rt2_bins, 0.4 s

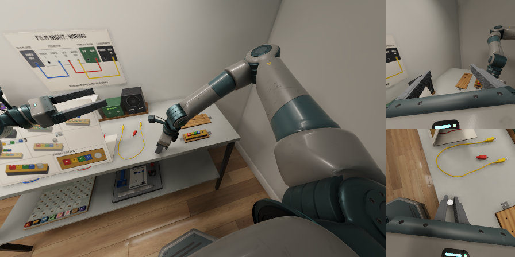R 565 -57 20, 27 38 -89, 82 -57 0, 19. L 680 101 298, 35 -93 -7, -93 -36 3, 128. Camera 130 -36 549, 65 -32 -69, -44 -90 0

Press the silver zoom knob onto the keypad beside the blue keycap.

0 129 101 166 128 128 147 255 128 128 128 128 128 128 0
